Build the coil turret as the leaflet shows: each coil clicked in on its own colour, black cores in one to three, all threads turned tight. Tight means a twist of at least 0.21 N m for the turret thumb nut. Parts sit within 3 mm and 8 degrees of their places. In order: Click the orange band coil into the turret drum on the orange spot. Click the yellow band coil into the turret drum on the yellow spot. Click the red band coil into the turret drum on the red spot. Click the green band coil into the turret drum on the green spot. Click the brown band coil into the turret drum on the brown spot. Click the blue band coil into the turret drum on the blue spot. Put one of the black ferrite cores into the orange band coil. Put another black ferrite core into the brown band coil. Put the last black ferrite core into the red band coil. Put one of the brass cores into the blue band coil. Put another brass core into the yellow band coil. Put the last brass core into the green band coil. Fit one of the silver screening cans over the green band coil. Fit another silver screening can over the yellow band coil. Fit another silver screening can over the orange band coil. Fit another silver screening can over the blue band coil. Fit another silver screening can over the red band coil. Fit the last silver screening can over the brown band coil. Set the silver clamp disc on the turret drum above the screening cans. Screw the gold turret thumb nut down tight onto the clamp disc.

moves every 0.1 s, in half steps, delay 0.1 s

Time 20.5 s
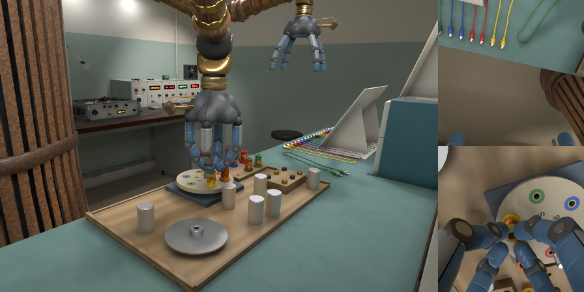C515 R499557419500600500523500597017t500483679i518499678m500519678r482500677e478429334 L577499538500600500531500405195t500610679i610500679m500390679r390500679e488447591

R538438546500496500500t500488500i512500501m500511501r488500501
R552456566500494500500m500507500r492500501
R556478581498492501500m500503500
R553496591500492500500e556512588
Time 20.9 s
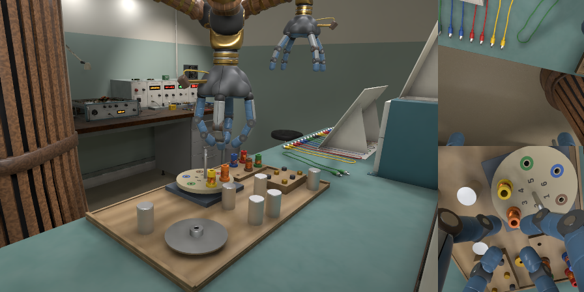C515 R507544429500600500521500598040t500470679i529499678m500530679r470500678e484421341 L577499538500600500531500405195t500610679i610500679m500390679r390500679e488447591

R548512594500492500500
R541520595502492499500
R531526595500494497500e536542589
R527530596500494497500e533538594
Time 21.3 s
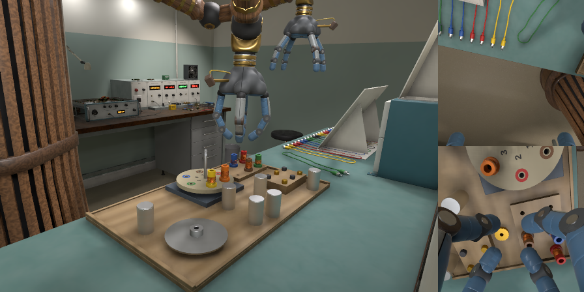C515 R518546450499600500514501599042t500469679i531499679m500531679r470500678e495426361 L577499538500600500531500405195t500610679i610500679m500390679r390500679e488447591

R519536596502492499500e528540597
R515538595502492499500e520544594
R509536587500494497500e513542589
R503532576500496497500e509532579
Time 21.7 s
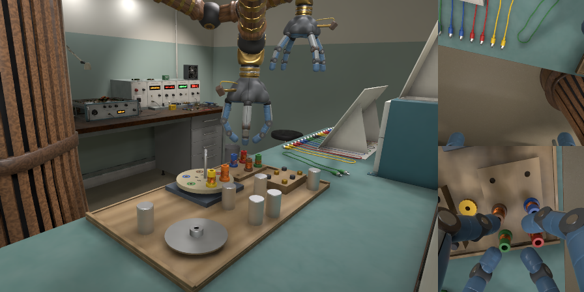C515 R523554471499600499509501600042t500469679i531499679m500531679r470500678e501434382 L577499538500600500531500405195t500610679i610500679m500390679r390500679e488447591

R498524552503496498500
R495516529
R497506510
hold
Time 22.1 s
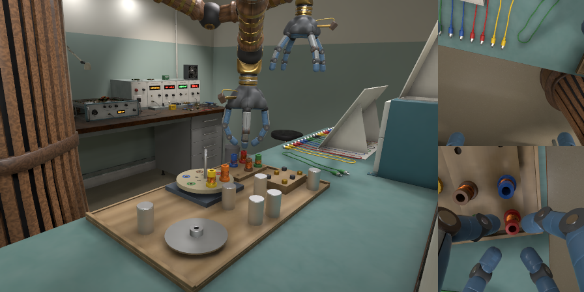C515 R524559484499600500506500600042t500469679i531499679m500531679r470500678e503440394 L577499539500600500531500405195t500610679i610500679m500390679r390500679e488447591

hold
hold
R496520498t500503500i498501500m500498500r502500500
R495538496t500505500i496501500m500496500r504500500
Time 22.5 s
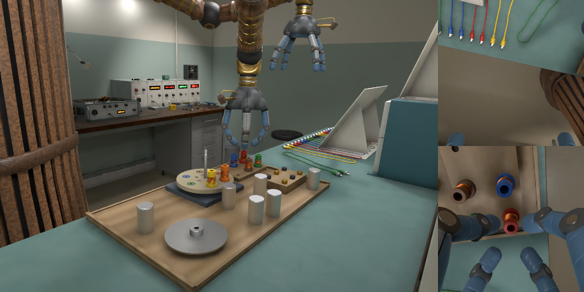C515 R524560484500600500506500600042t500469679i531499679m500531679r470500678e503440394 L577499538500600500531500405195t500610679i610500679m500390679r390500679e488447591

R495538496t500505500i496500500m500495500
R499526496499500498500t500505500i495500500m500495500r504500500
R498514497t500505500i495500500m500495500r504500500
Rt500505500i495500500m500495500r504500500
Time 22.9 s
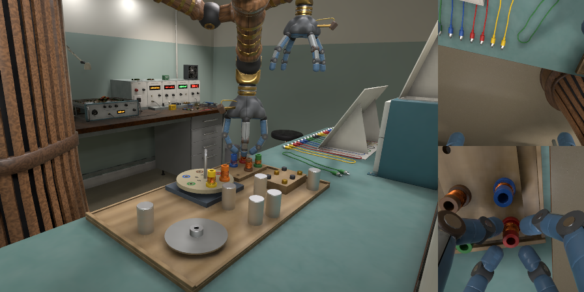C515 R524567484500600500506500600032t500475679i527500679m500526679r473500679e501445396 L577499538500600500531500405195t500610679i610500679m500390679r390500679e488447591

R497498500t500505500i495500500m500495500r505500500
Rt500505500i495500500m500495500r505500500
Rt500505500i495500500m500495500r505500500
Rt500506500i495500500m500495500r505500500
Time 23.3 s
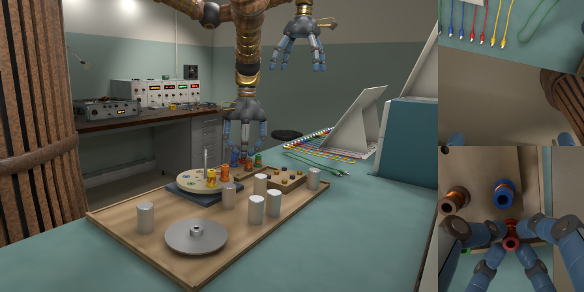C515 R524568484500600500506500600021t500481679i521500679m500521679r478500679e501446396 L577499538500600500531500405195t500610679i610500679m500390679r390500679e488447591

Rt500504500i495500500m500494500r505500500
R498490497t500500499i494500500m500499499r505500500e502492503
R498478497t500505497i495500497m500493496r505500497e503486498
R496464495t500511494i487500492m500485491r513500492e504480492
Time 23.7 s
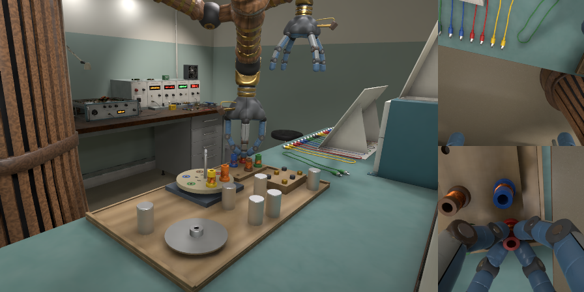C515 R524567484500600500506500600016t500483680i518500680m500519681r482500680e502445396 L577499538500600500531500405195t500610679i610500679m500390679r390500679e488447591

R491454489t500517491i480500486m500478487r521500486e504474482
R485444471500504500500i479500486m499477486r522499486e503466465
R476440453500506500500m499477486r521499487e499462447
R467450435500508500500t500515491i480501487e494464434
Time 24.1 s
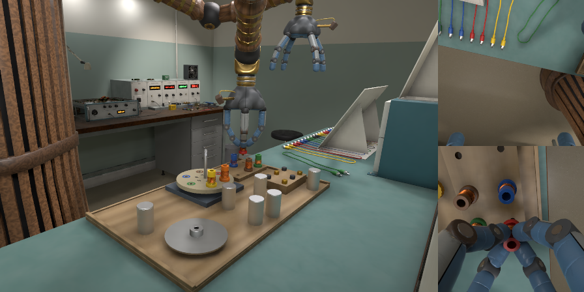C515 R522558481501600500508500600013t500485679i516500678m501518679r483501678e502438391 L577499539500600500531500405195t500610679i610500679m500390679r390500679e488447591

R458466421500508503500e488470426
R454480412500510503500r520498487
R453490410500510500500
R453502410498510501500e473492423
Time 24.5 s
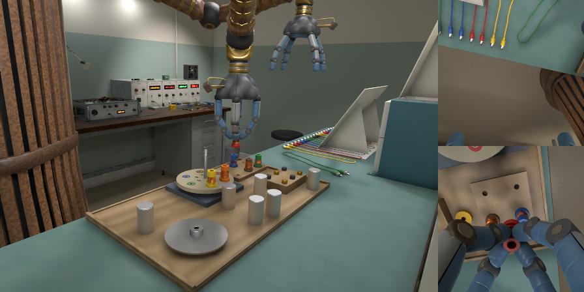C515 R516550468501600500513500599012t500486679i516500678m501518679r484501678e500430374 L577499538500600500531500405195t500610679i610500679m500390679r390500679e488447591

R454508414500510503500e470496429
R459514425498510501500e472502441
R468520439500508500500e475504451
R479522460e483510472
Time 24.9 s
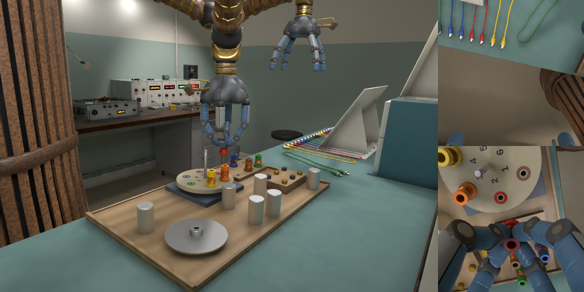C515 R505551447501600500522500598012t500486679i516500678m501518679r484501678e493429357 L577499538500600500531500405195t500610679i610500679m500390679r390500679e488447591

R490518480498502501500
R497510492
Ri480502488m498477487r520497488
R497498500
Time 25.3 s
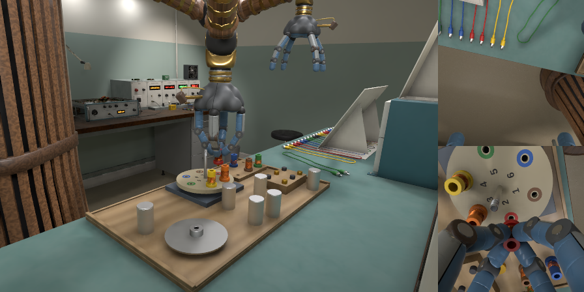C515 R502555441500600500524500597012t500486679i516500678m501518679r484501678e490431353 L577499538500600500531500405195t500610679i610500679m500390679r390500679e488447591

hold
R496500498
R496510498
R496520498
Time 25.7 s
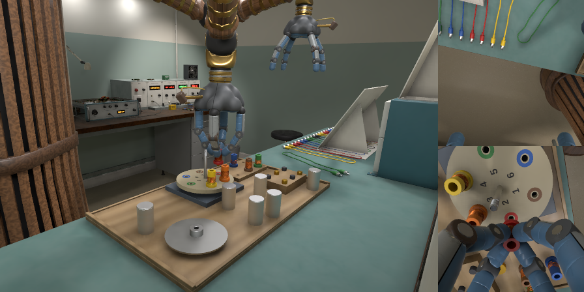C515 R502555441500600500524500597012t500486679i516500678m500518679r483500678e491431353 L577499538500600500531500405195t500610679i610500679m500390679r390500679e488447591

R496524498
R498524497
R498524497
R496524498
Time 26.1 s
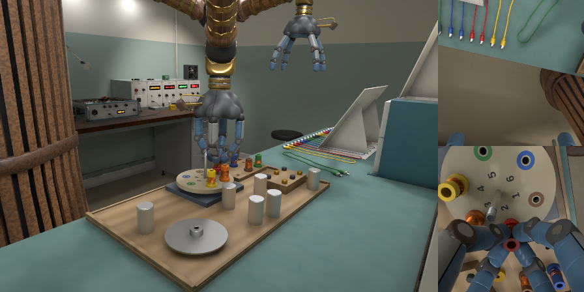C515 R502560441500600500524500597012t500486679i516500678m500518679r483500678e490435354 L577499538500600500531500405195t500610679i610500679m500390679r390500679e488447591

R497522500
R498524497
R498524497i480500488m500477487r520500488
R496520498
